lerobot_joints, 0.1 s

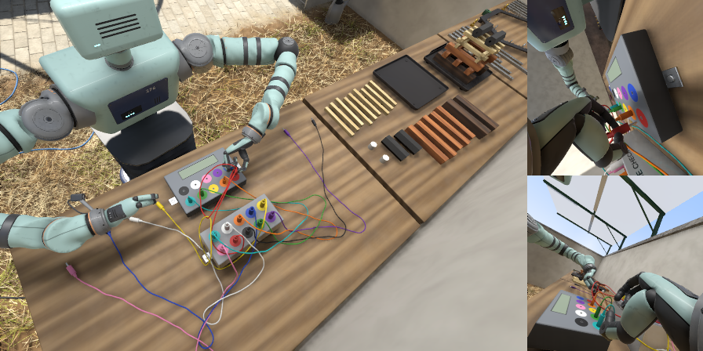R joints 63 101 -60 130 14 34 73, 429 -148 931, -3 77 -64, 47 58 67, 11, tips 14 23 90, 14 56 92, 5 36 62. L joints 79 81 -62 126 -62 28 63, 499 83 901, 67 -51 -53, 61 80 0, 2, tips 14 -28 91, 15 -46 92, 6 -38 52. Torso joints 120. Base. Camera 758 -167 1584, -25 40 -88, 68 72 14
{"right_j1.pos": 63.0, "right_j2.pos": 100.8, "right_j3.pos": -59.7, "right_j4.pos": 130.0, "right_j5.pos": 14.3, "right_j6.pos": 33.8, "right_j7.pos": 73.3, "right_grip.pos": 13, "right_thumb_x.pos": 14.3, "right_thumb_y.pos": 22.8, "right_thumb_z.pos": 90.3, "right_index_x.pos": 14.3, "right_index_y.pos": 56.2, "right_index_z.pos": 91.7, "right_middle_x.pos": 5.1, "right_middle_y.pos": 36.2, "right_middle_z.pos": 62.0, "left_j1.pos": 79.2, "left_j2.pos": 81.0, "left_j3.pos": -62.2, "left_j4.pos": 125.6, "left_j5.pos": -61.9, "left_j6.pos": 28.1, "left_j7.pos": 63.3, "left_grip.pos": 2, "left_thumb_x.pos": 13.6, "left_thumb_y.pos": -27.9, "left_thumb_z.pos": 90.9, "left_index_x.pos": 15.5, "left_index_y.pos": -46.2, "left_index_z.pos": 92.1, "left_middle_x.pos": 5.7, "left_middle_y.pos": -38.4, "left_middle_z.pos": 52.0, "t1.pos": 119.6, "forward.pos": 0.0, "left.pos": 0.0, "turn_left.pos": 0.0}

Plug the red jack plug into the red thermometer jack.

{"right_j1.pos": 62.9, "right_j2.pos": 100.9, "right_j3.pos": -59.7, "right_j4.pos": 130.1, "right_j5.pos": 14.4, "right_j6.pos": 33.8, "right_j7.pos": 73.3, "right_grip.pos": 13, "right_thumb_x.pos": 14.5, "right_thumb_y.pos": 22.6, "right_thumb_z.pos": 90.6, "right_index_x.pos": 14.0, "right_index_y.pos": 56.0, "right_index_z.pos": 91.6, "right_middle_x.pos": 5.1, "right_middle_y.pos": 36.3, "right_middle_z.pos": 62.2, "left_j1.pos": 78.9, "left_j2.pos": 80.9, "left_j3.pos": -62.3, "left_j4.pos": 125.6, "left_j5.pos": -62.0, "left_j6.pos": 28.0, "left_j7.pos": 63.1, "left_grip.pos": 0, "left_thumb_x.pos": 15.9, "left_thumb_y.pos": -38.3, "left_thumb_z.pos": 86.6, "left_index_x.pos": 17.6, "left_index_y.pos": -36.9, "left_index_z.pos": 86.9, "left_middle_x.pos": 5.7, "left_middle_y.pos": -38.0, "left_middle_z.pos": 52.4, "t1.pos": 119.6, "forward.pos": 0.0, "left.pos": 0.0, "turn_left.pos": 0.0}
